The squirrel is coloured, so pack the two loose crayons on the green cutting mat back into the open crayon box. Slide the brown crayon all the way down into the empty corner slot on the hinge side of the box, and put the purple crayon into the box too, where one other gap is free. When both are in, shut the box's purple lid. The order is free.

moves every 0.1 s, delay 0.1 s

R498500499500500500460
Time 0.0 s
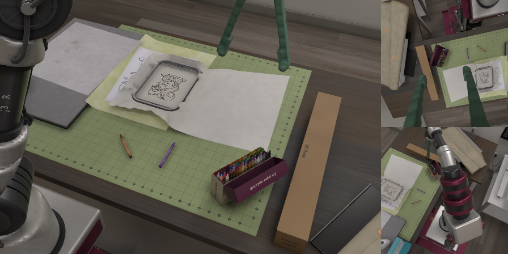C547 R529606390501600501408501539096e450552350

R498502498500500500460
R497506500500500500460
R492515503498500501460
R486525507496500502500
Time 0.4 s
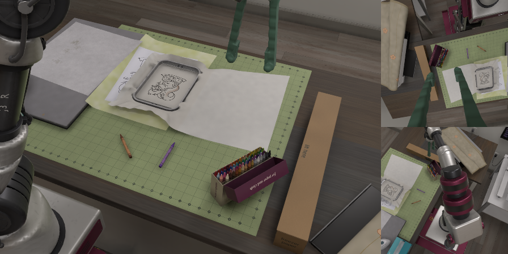C547 R527610391500600499408500539031e449552350

R482533510495500502500
R480537511495500502500
R479539511494500502500
R478541512494500503500
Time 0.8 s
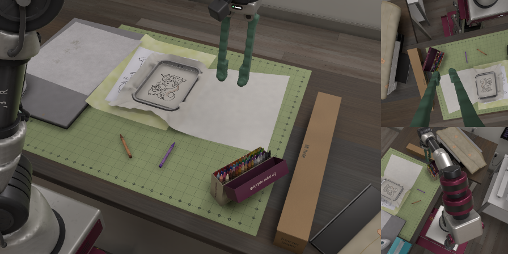C547 R519626396497600491408501540024e447552353

R478541513494500503500
R479540512494500503500
R479540512494500503500
R480539512494500502500
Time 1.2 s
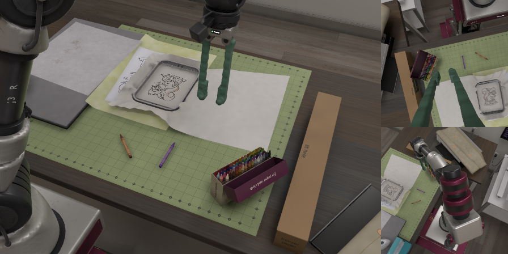C547 R510644403492598481408500540024e450554359

R480539511495500502500
R480540511495500503500
R480540512494500503500
R480541512494500503500e529526533
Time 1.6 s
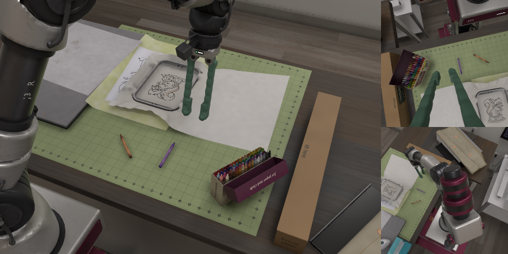C547 R502662409488595472408500540024e455558367

R479542512494500503500e529529535
R481541511494500502500e527531537
R482540511495500502500e524533539
R483539510495500502500e522534539
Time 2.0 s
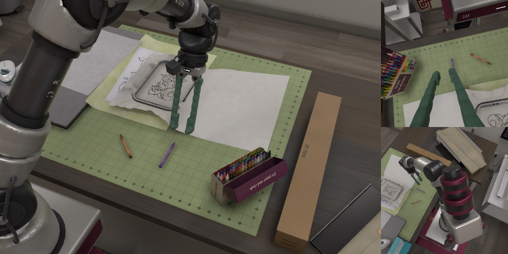C547 R494680414484592463408500540024e463567378

R486535508496500502500
R489529505497500502500
R493521503
R496512501
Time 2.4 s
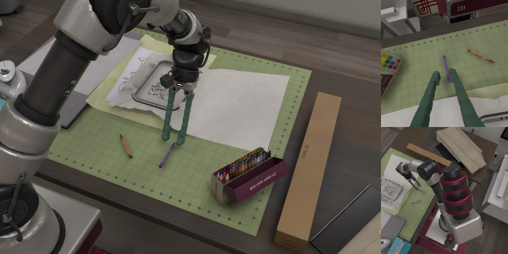C547 R489694418482589458408500540024e468575387

R498506499
R499503498
R500502499
hold
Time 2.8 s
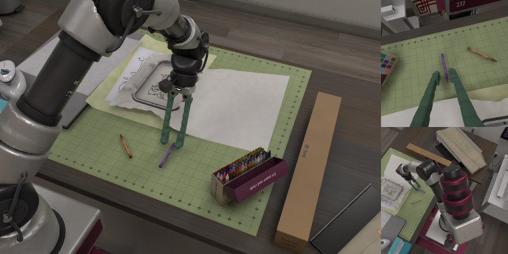C547 R489696418482589458408500540024e468576388

hold
hold
hold
R499499498
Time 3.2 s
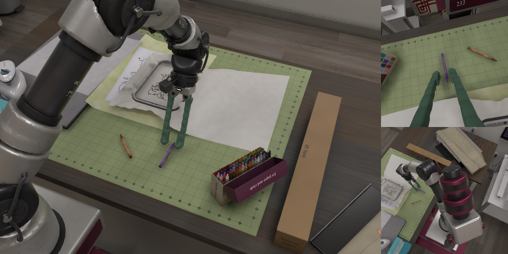C547 R489696418482589459408500540024e468576388

R499498497
hold
hold
hold
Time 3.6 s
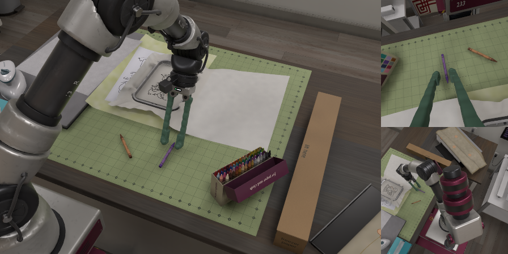C547 R489696417482589459408500540024e468575387

R498503498
R496506498
R497507498
R499506499
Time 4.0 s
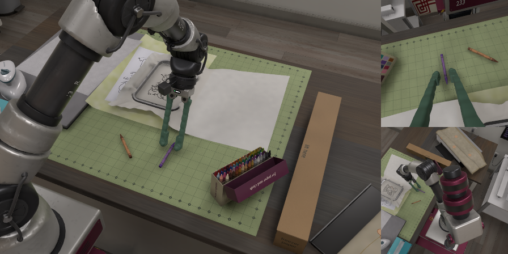C547 R488698417482589459408500540024e469576388

R500505499
R500503499
R499502498
R499501498
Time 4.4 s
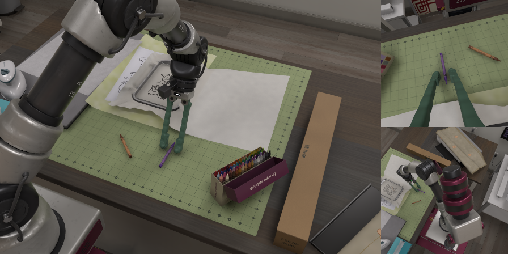C547 R488700417482589459408500540024e469577389

R499501498
hold
hold
R499501498500500500490
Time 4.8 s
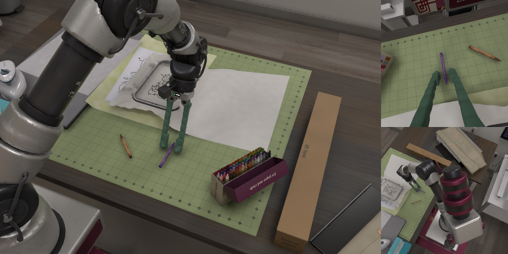C547 R488700417482589459408500540024e469577389

R499501498500500500490
R499501498500500500490
R500501498500500500492
hold
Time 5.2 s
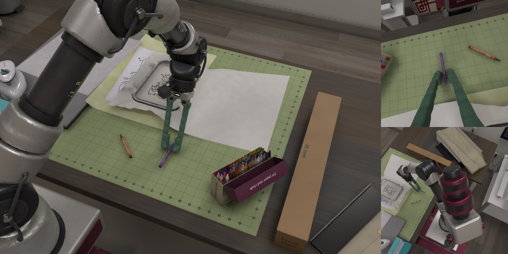C547 R488700417482589459408500540007e469577389

hold
R500498497
R501494497502500499500
R504487497506499499500
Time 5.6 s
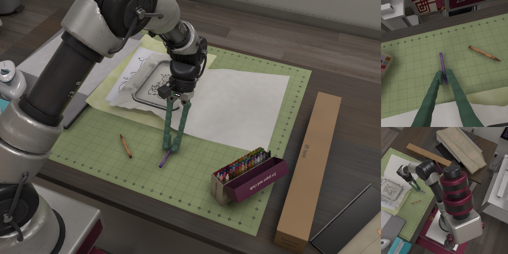C547 R488699417482590460408500540006e469576388

R507479496510498498500
R511475495514498497500
R513475494516497497500
R515476493516497497500
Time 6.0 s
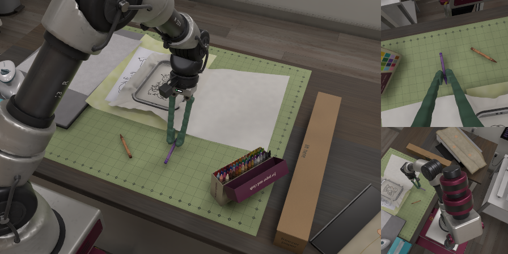C547 R492689415488596477407497536006e464565375

R517477493516498497500
R518477493516498497500
R518477492516497496500
R519478492517497496500
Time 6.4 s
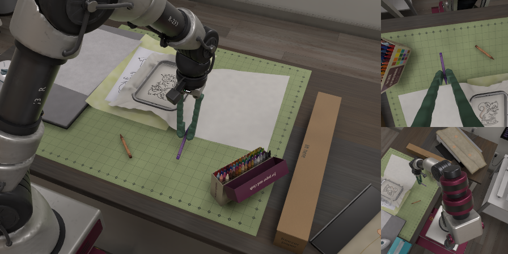C547 R500680413494600499405495531006e458558360

R519479491517497497500
R520479490517497497500
R521479490517497497500
R522478490517497497500
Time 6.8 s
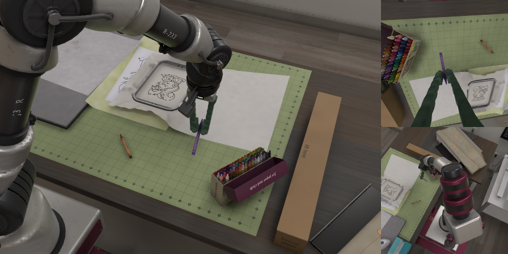C547 R509671409499597524404493525006e454554346

R522479490517497496500
R522480489517497496500e517509471
R522481489517497497500e520512469
R523481488518497497500
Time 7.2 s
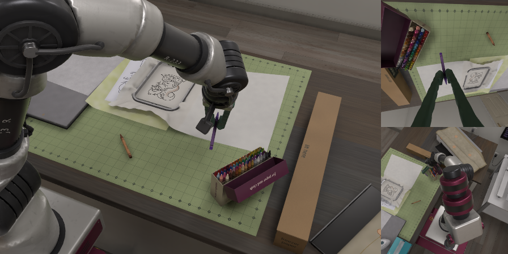C547 R519662406503588547402493519006e455555331

R523482489518497496500
R523482488517497496500
R523483488517497496500
R524484488518497496500
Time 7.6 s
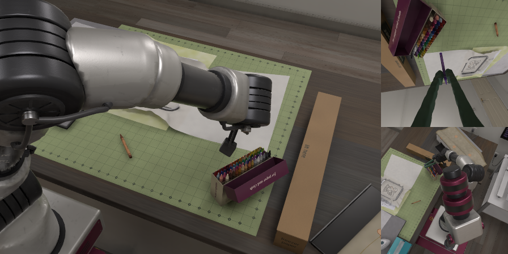C547 R530655401505574567401495513006e460562314

R524486487518497496500
R525489488517497497500
R524493488516497497500
R521500490514498497500
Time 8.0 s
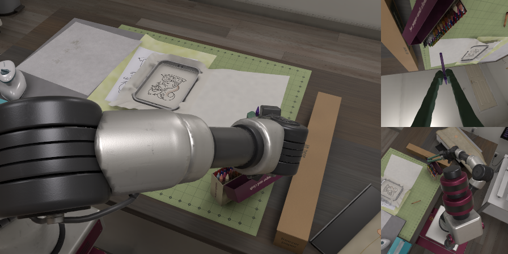C547 R541650396505555583400498507006e469576297

R516506491511499497500
R511509493507499498500
R506508496
R501506499
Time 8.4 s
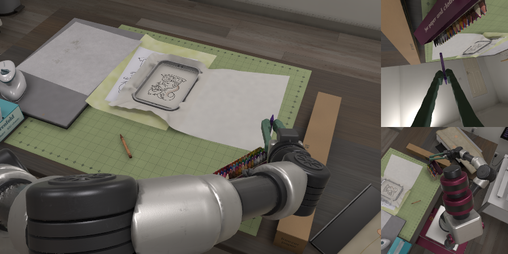C547 R546653394505545589400500505006e475587289

R499504499500501500500
hold
hold
hold
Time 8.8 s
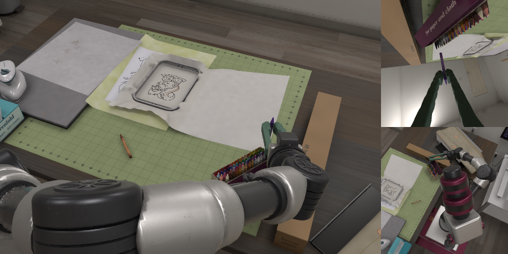C547 R546654394505545589400500506006e475587289

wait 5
R500501498
R501502499
R501503500
R501503501
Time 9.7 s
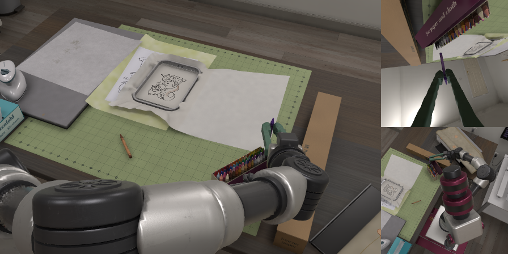C547 R546655394505545589400500506006e476588289

R500503500
R500503499
R500503499
R500504499
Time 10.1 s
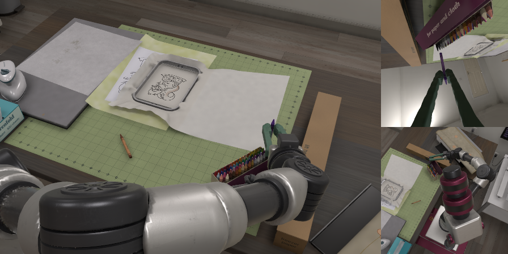C547 R547657394505545589400500506006e476589289

R499505499
R499505499
R499505499
R499505499
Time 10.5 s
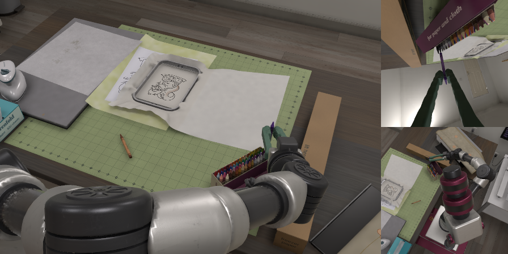C547 R547659395505545589400500506006e477591288

R499505498
R499505498
R500504498
R500504499
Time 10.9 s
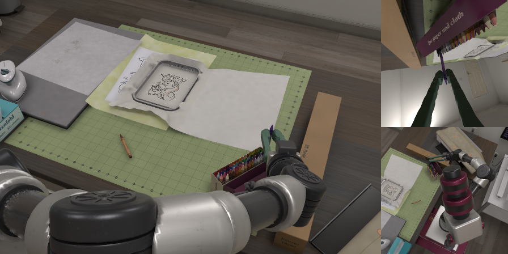C547 R547662394505545589400500506006e478592288

R499504499
R498504498
R499503498
R500503498
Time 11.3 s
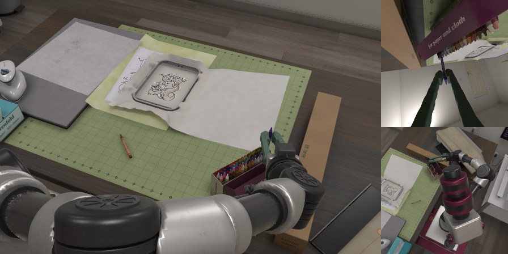C547 R547664394505545589400500506006e479593287

R500504499
R500504499
R499503498
R500503498
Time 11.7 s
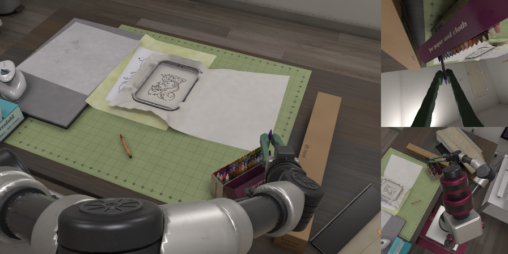C547 R547665395505545589400500506006e480595287

R500504498
R500504498
R499504498
R499504499
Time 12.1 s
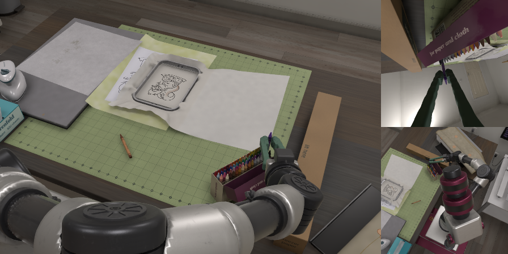C547 R547667394505545589400500506006e480596287

R499504499
R499504499
R499504499
hold
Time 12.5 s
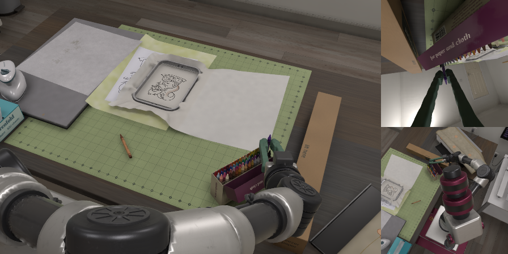C547 R547669394505545589400500506006e481597286

hold
hold
R500499498500500500518
hold
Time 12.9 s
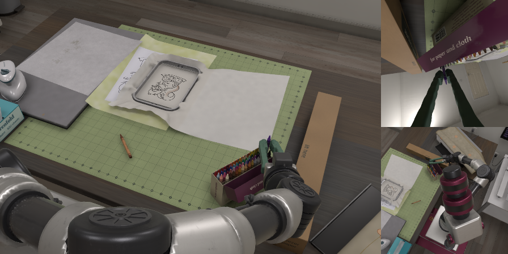C547 R547670394505545589400500506006e481597286

hold
R499499499
R498498499
R496495500499499499500
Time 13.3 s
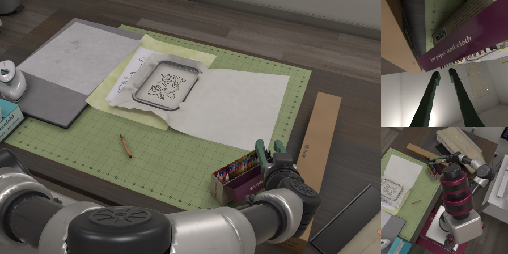C547 R547670394505545589400500506024e481597286

R490492502495498499500
R482490504491498498500
R474492507488497497500
R469496508486496497500
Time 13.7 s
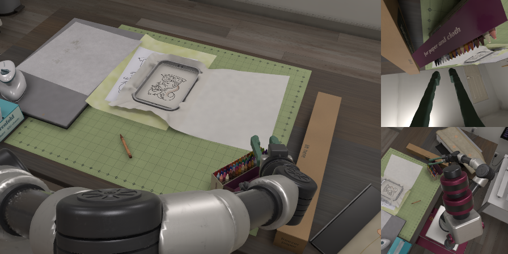C547 R541667396504553584400503504024e476585292

R466500509484496497500
R465503510483496497500
R464504510483496497500
R464505510483496498500
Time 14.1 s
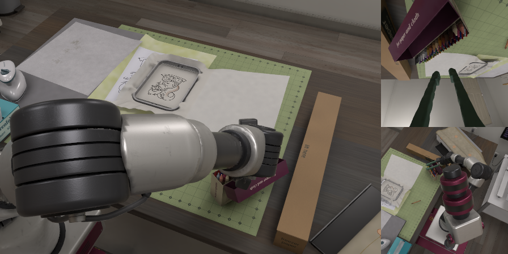C547 R527667401503572570400507496024e467568309

R464506509483495497500
R464507509483495497500
R463508508482496497500
R464508508482496497500
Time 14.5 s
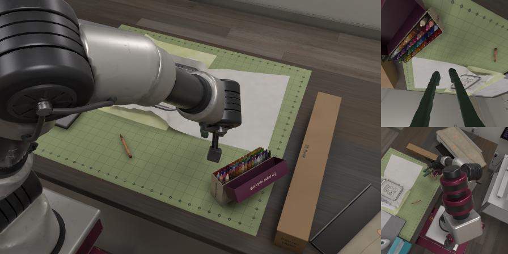C547 R511671407502587549401510488024e456556330

R464507509482496497500
R465507509483496497500
R464509508483495497500
R464509509483495497500
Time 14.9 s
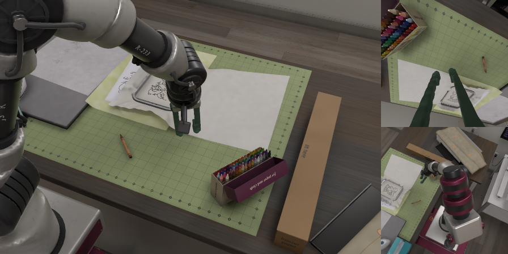C547 R496675412505597525403510480024e445551348

R465509509483495497500
R466510509482496497500
R466511510482496497500
R466511510483496496500
